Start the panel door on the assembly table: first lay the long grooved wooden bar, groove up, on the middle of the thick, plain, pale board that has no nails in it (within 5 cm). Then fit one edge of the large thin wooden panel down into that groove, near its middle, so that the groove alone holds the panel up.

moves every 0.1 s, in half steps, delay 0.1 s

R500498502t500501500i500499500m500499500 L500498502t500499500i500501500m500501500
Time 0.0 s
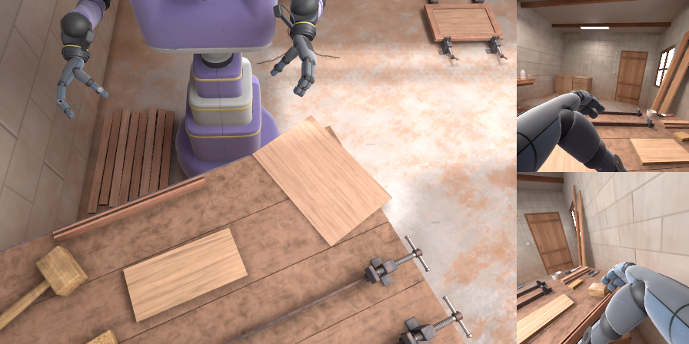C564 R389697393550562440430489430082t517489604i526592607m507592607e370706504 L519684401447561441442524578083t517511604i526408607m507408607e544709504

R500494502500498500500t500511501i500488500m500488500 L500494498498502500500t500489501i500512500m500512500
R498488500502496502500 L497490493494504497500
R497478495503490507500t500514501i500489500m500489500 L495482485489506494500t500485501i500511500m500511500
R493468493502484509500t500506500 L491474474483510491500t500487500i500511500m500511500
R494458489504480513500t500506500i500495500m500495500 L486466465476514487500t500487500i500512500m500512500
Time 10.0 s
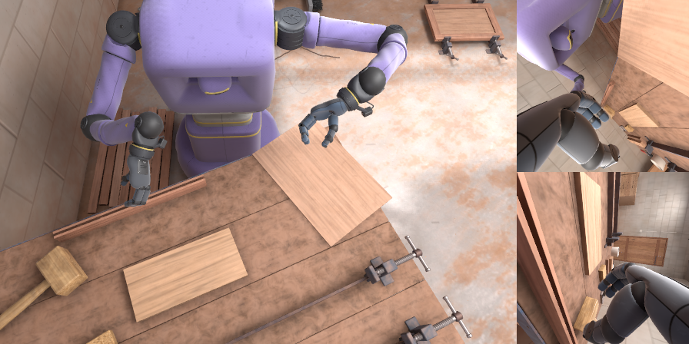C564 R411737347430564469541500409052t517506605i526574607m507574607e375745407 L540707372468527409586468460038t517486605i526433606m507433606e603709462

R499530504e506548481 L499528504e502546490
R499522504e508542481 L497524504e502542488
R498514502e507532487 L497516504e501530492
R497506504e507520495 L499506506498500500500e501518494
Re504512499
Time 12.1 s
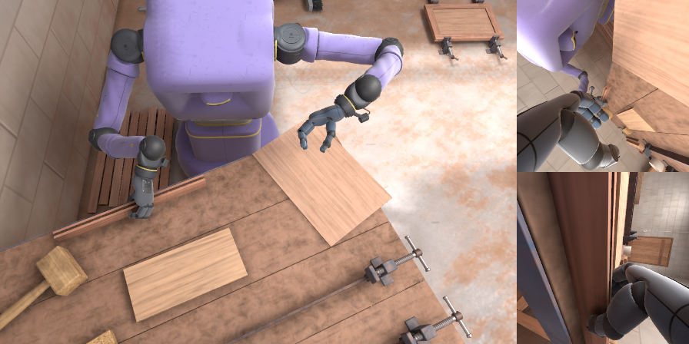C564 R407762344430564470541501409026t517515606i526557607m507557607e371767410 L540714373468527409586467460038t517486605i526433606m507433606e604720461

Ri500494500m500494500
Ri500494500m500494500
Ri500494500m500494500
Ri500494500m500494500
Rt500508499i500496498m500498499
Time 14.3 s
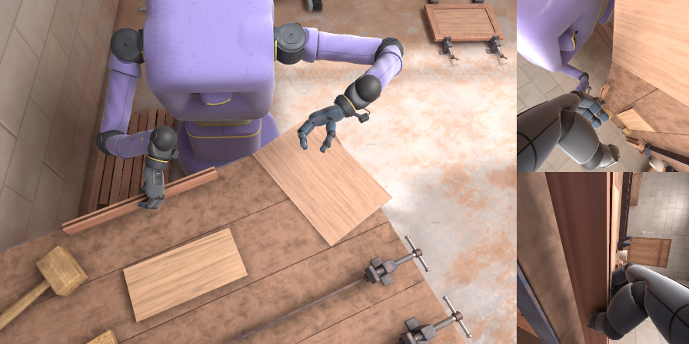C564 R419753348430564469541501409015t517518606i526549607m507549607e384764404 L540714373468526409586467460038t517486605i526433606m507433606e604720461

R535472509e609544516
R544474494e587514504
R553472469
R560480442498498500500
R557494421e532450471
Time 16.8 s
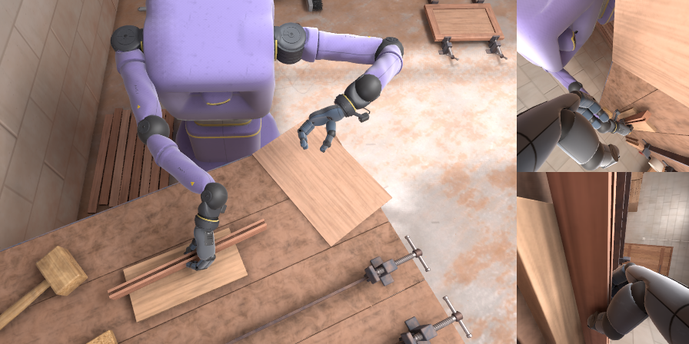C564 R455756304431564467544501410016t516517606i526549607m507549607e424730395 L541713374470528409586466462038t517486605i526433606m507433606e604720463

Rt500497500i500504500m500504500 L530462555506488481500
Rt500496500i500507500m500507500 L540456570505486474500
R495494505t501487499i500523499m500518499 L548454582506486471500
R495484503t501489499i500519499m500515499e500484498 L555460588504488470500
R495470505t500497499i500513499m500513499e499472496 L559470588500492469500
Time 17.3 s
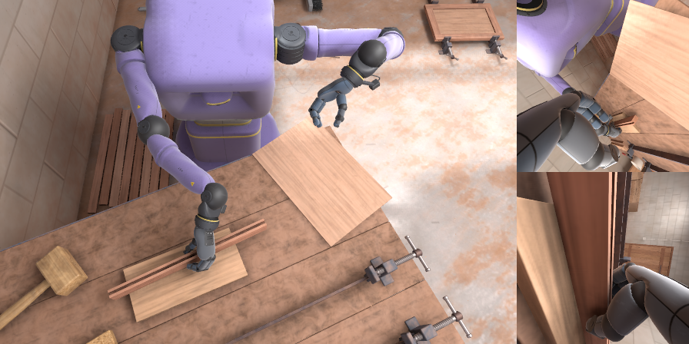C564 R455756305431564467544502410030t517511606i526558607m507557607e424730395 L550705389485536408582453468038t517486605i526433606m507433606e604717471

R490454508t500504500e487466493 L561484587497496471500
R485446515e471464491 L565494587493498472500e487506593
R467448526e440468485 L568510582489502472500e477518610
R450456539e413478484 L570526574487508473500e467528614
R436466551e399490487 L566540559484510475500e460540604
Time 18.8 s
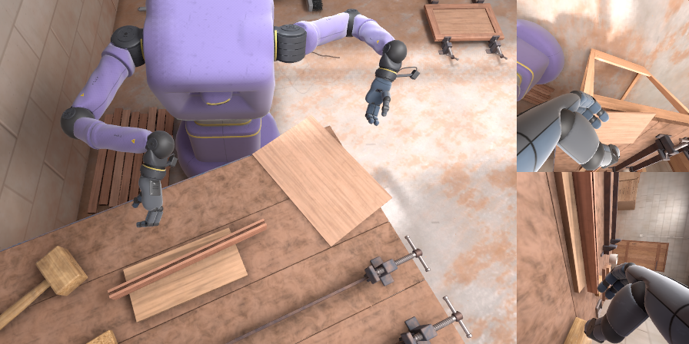C564 R421736331431564467544501410045t517510605i526570606m507570606e373720394 L599744410484500401527404495038t517487605i526433606m507433606e587744516

L521564419493504480500e537494444
L518558414496502479500e542480437
L515558409500502480500e545478425
L510546416501500482500
L508538424501500484500
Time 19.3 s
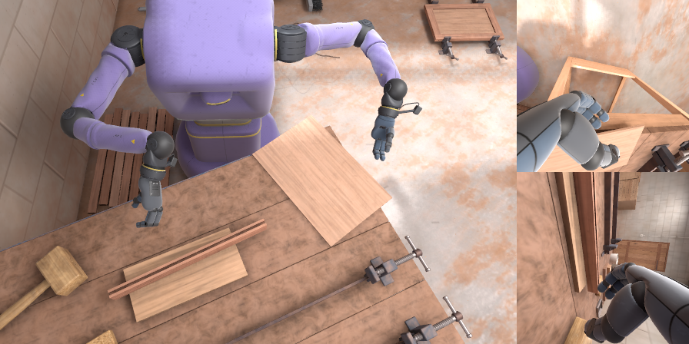C564 R421736331431564467544501410045t517510605i526570606m507570606e373720394 L604760389480500402511401498038t517487605i526433606m507433606e595742504

L504524444500500488500
L503514464501500492500
L501504482
L499498494
hold
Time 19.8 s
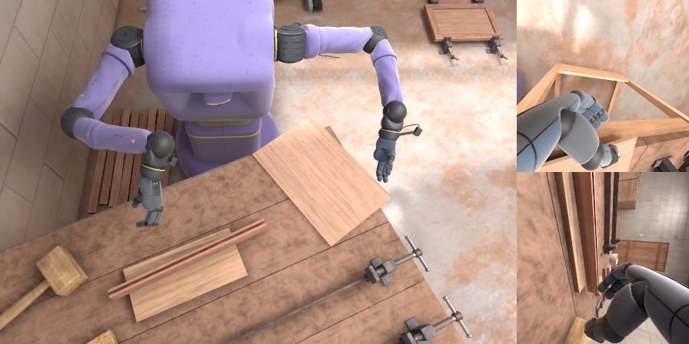C564 R421736331431564467544501410045t517510605i526570606m507570606e373720394 L606767376480503402501400497038t517487605i526433606m507433606e601736491

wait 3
R496498501
L500494500
hold
hold
L498496502
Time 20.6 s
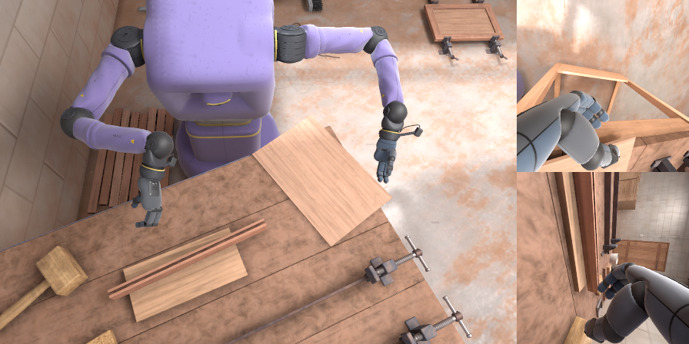C564 R421736331431564467544501410045t517510605i526570606m507570606e373720394 L606767375480503402501400496038t517487605i526433606m507433606e601736491

Lt500496500i500503500m500503500
L495498493t500495500i500505500m500505500
L492498480
L485498461t500496500i500505500m500505500e515464452
L478500445t500497500i500505500m500505500e517452432
L477500441t500497500
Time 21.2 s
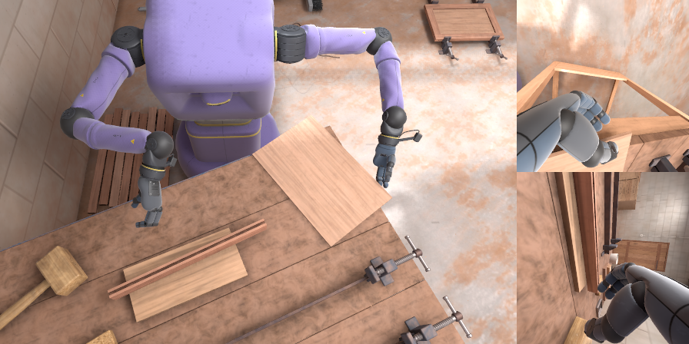C564 R421736331431564467544501410045t517510605i526570606m507570606e373721394 L605767369480503402501400497027t517481605i526439606m507439606e603732486

L481498452t500497500i500505500m500505500
L487496469t500497500i500504500m500504500
L490496486t500496500i500504500m500504500
L495496495t500501500i500504500m500504500
Li500504500m500504500
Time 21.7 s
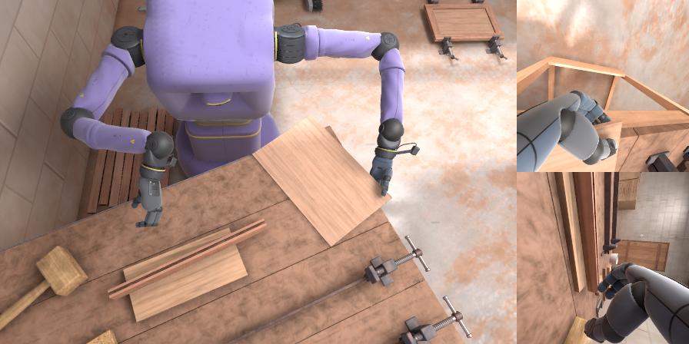C564 R421736331431564467544501410045t517510605i526570606m507570606e373720394 L601767359480503402501400497016t517477605i526446606m507446606e604726474

Li500504500m500504500
Li500504500m500504500
Li500504500m500504500
Li500505500m500505500
Lt500497500i500501500m500501500
Lt501488498i500506497m500503499
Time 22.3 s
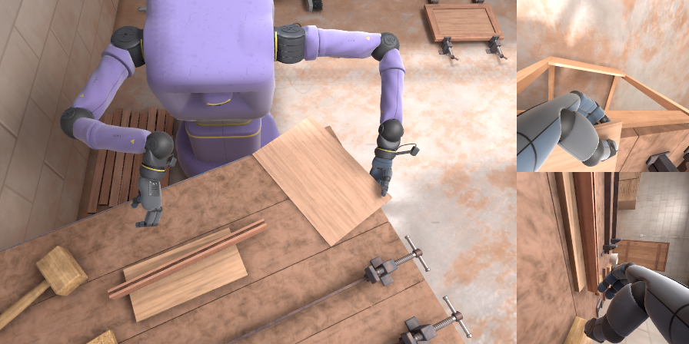C564 R421736331431564467544501410045t517510605i526570606m507570606e373720394 L601768359481503402501400496012t517479605i526452607m507452607e604726474

Lt502477493i500513492m500506496
Lt503469487i500520487m500511494
Lt503476488
Lt503475488i500519488m500510495
hold
L498488502503500496500m500511495
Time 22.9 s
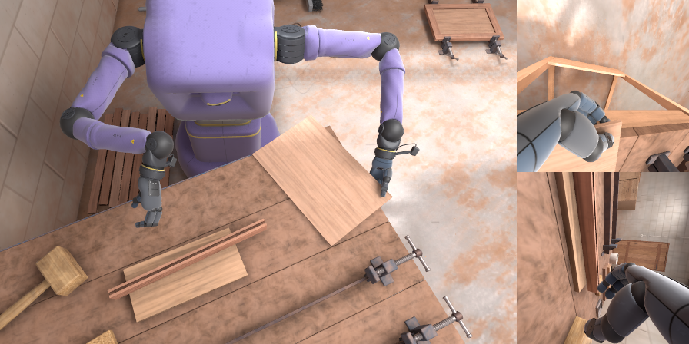C564 R421736331431564467544501410045t517510605i526570606m507570606e373720394 L601768359481503402501400496000t517469604i526454605m507454605e604726474

L498478502505500493500
L494460499508502487500
L493444497514502482500
L489428494517500475500
L485418491520500471500
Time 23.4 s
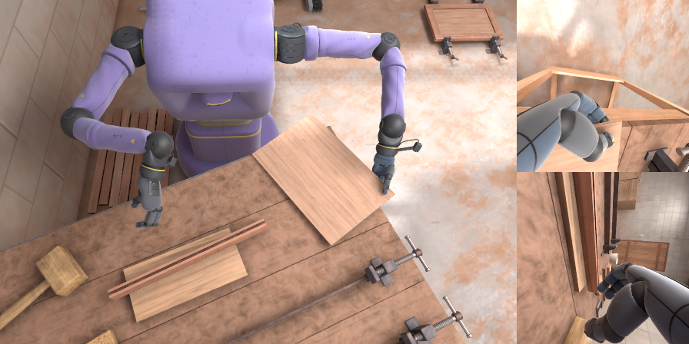C564 R421736331431564467544501410045t517510605i526570606m507570606e373720394 L600757358481516403487402486000t518469604i526454605m507454606e604724471

L482414486520500469500
L479414484520500467500
L473416481522500468500
L470420478522498470500e483446426
L466424475522500470500e472440422
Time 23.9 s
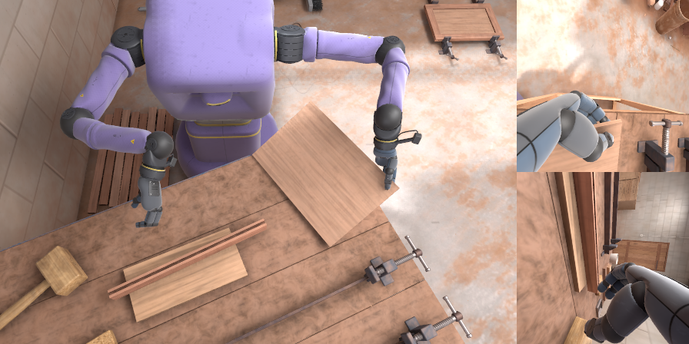C564 R421736331431564467544501410045t517510605i526570606m507570606e373720395 L594736353489540409461414467000t517469604i526454605m507454606e602714456

L462424475522500470500e464432420
L459432470522500470500
L453434467520500467500
L449438466520500469500
L448442464522500470500
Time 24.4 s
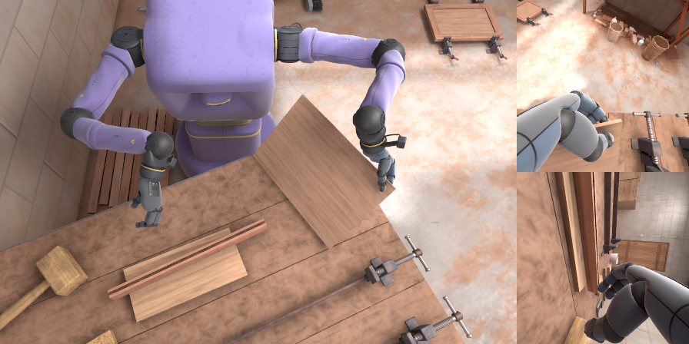C564 R421736331431564467544501410045t517510605i526570606m507570606e373720395 L583719345503559420440437451000t517469604i526454605m507454606e591697436

L446450461522502470500
L445454459522502470500
L443460459522500470500
L441464458520500469500
L437470456520502469500
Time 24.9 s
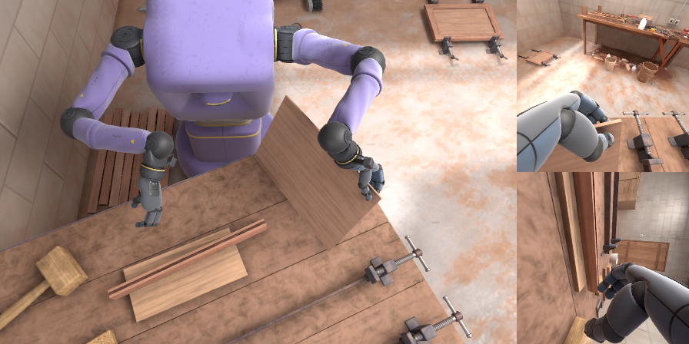C564 R421736331431564467544501410045t517510605i526570606m507570606e373720395 L569709334521572434426467441000t517469604i526454605m507454605e568686417

L437476456522502470500
L442484461520500471500
L449490466517500475500
L462494475512500482500
L474494485508502487500
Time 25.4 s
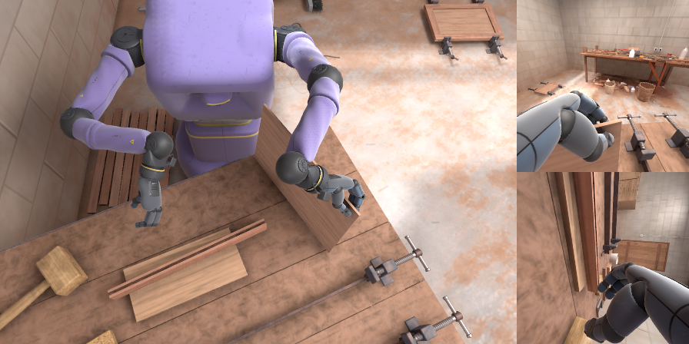C564 R420736331431565467544501410045t517510605i526570606m507570606e373720395 L555705323538576447421496438000t518469604i526454605m507454605e539688403

L489496496
hold
hold
hold
hold
L502498509
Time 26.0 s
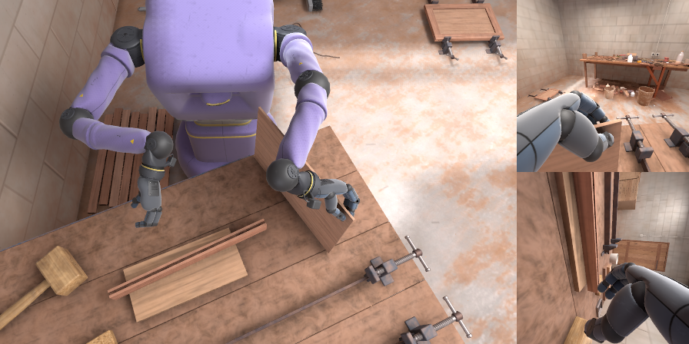C564 R420736331431565467544501410045t517510605i526570606m507570606e373720395 L554705322539576448421499439000t518469604i526454605m507454605e536689402

hold
hold
hold
L499500504
L502504500502500500500
L500508498
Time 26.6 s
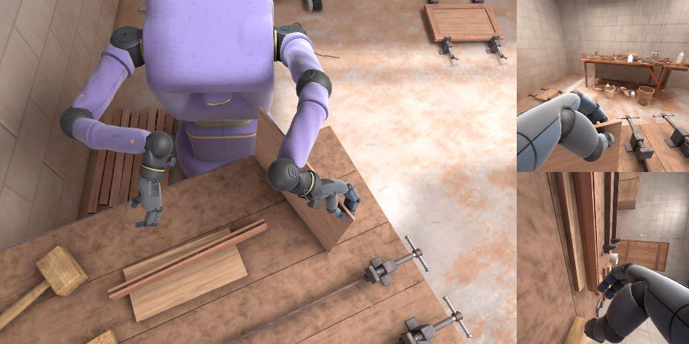C564 R420736331431565467544501410045t517510605i526570606m507570606e373720395 L554706323539576448421499439000t518469604i526454605m507454605e537689402

L497506495502504500500
L491502494502506500500
L485498495502506500500
R500496502 L485498495500506500500
L488498498500506500500
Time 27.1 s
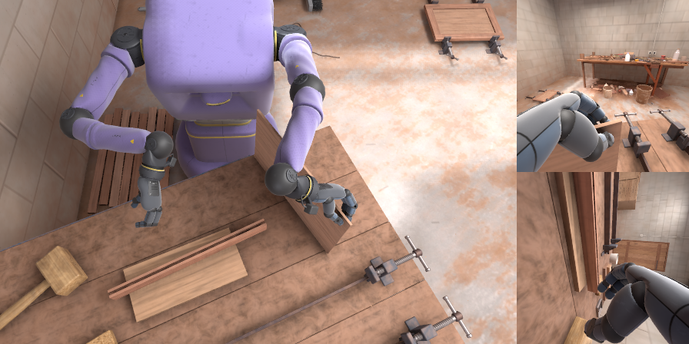C564 R420736331431565467544501410045t517510605i526570606m507570606e373720395 L552707320537577448419500442000t518470604i526454605m507454605e533691401

L494498501
hold
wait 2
Lt501487496i500510495m500505498
L499498508t499500500i500500501m500499500
Lt500502500i500498500m500498500
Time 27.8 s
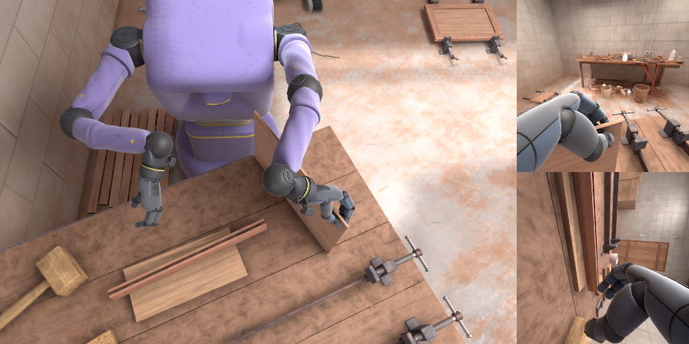C564 R420736331431565467544501410045t517510605i526570606m507570606e373720395 L551707319536577447418500443000t518470604i526454605m507454605e531692400

L501500506t500503500i500496500m500496500
Lt500510500i500487500m500491499
Lt499514501i500483500m500485500
Lt499509501i500488501
Lt499503501
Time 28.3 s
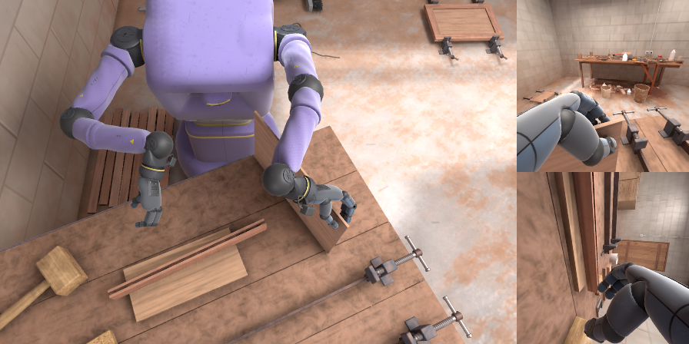C564 R420736331431565467544501410045t517510605i526570606m507570606e373720395 L551707319536577447418500443020t517479605i526444606m507444606e532691400

L498498510m500498500
L493498515t500499500
L482496531498500500500
L471494547
L462494562498500500500e534468523
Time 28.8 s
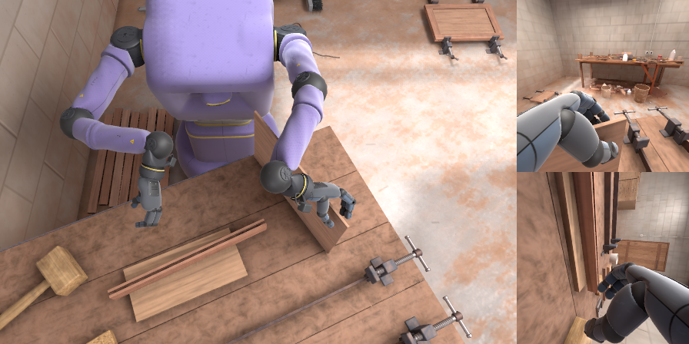C564 R420736331431565467544501410045t517510605i526570606m507570606e373720395 L549707322536577447418500443029t517482605i526437606m507437606e535689402

L457496569498500500500e523460527
L456496571498500500500e511456528
L456496571498500500500e505460527
L457496567e498468522
L460496562500500500500e492470521
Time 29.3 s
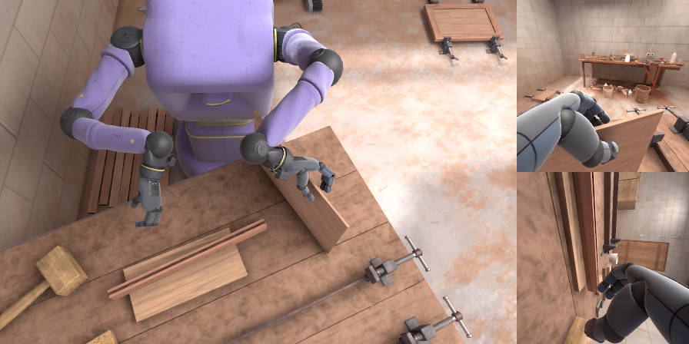C564 R420735331431565467544501410045t517510605i526570606m507570606e373720395 L536707340537575445417499444029t517482605i526437606m507437606e543675412

L469496547e487478514
L480496531500498500500e487488506
L491498517
L497498507500500500500
hold
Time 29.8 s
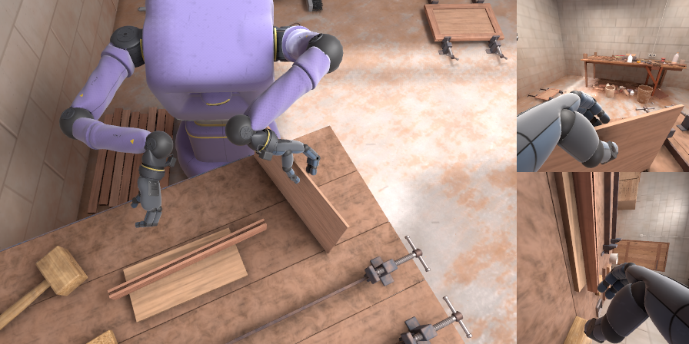C564 R420736331431565467544501410045t517510605i526570606m507570606e373720395 L530706349537574445418499443029t517482605i526437606m507437606e541671415

hold
hold
hold
L500496500
hold
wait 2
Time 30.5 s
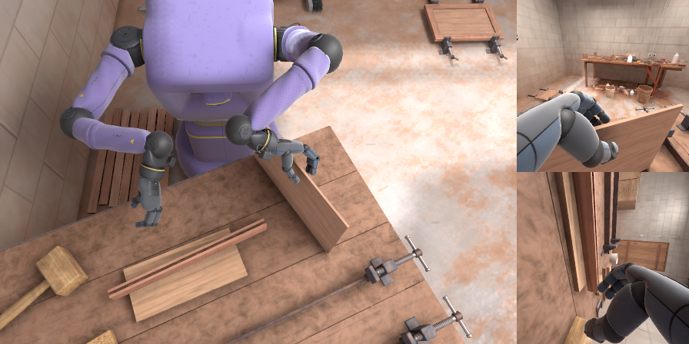C564 R420736331431565467544501410045t517510605i526570606m507570606e373720395 L530706348537574445417499444029t517482605i526437606m507437606e541671414

L499498506t500496500i500505500m500505500
L496498511
L491498517498500502500t500496500
L488500520t500496500i500505500m500505500
L488500520i500505500m500505500e495496503
L491500515t500497500e491496502
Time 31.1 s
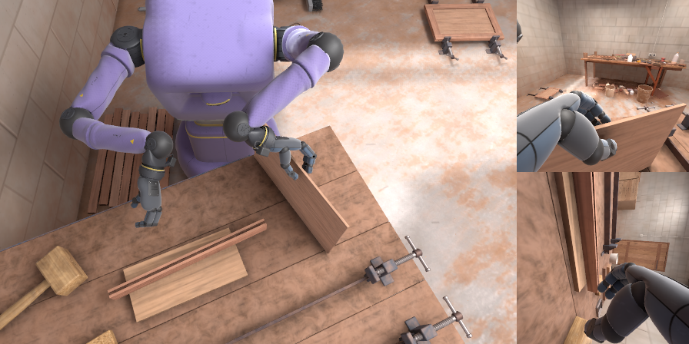C564 R420736331431565467544501410045t517510605i526570606m507570606e373720395 L528707352537574444417498444018t517477605i526444606m507444606e541670416

Lt500497500i500505500m500505500
Lt500497500i500505500m500505500
Lt500496500i500505500m500505500
Lt500496500i500505500m500505500
Lt500496500i500505500m500505500
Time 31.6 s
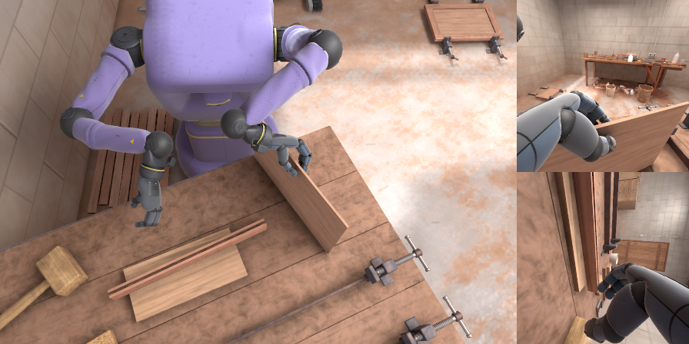C564 R420736331431565467544501410045t517510605i526570606m507570606e373720394 L527707353537574444417498444006t517473605i526451606m507451606e541669416

Lt500496500i500504500m500504500
Lt500494498i500503498m500501499
Lt502481493i500510494m500505497
Lt503471486i500517489m500509495
Lt504470485i500520487m500511494
Li500521487m500512494
hold
L499496504t504471485
L500490502
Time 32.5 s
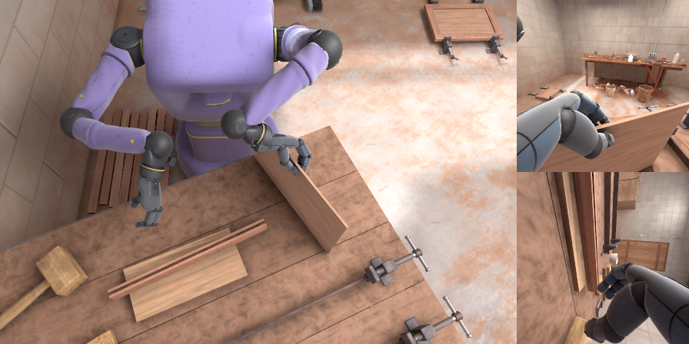C564 R420736331431565467544501410045t517510605i526570606m507570606e373720394 L527707353537574444417498444000t517469605i526454606m507454606e541669416

L496480501500502500500
L493466497498508500500
L489458494498512500500
L481448490498518500500
L476442485498522498500
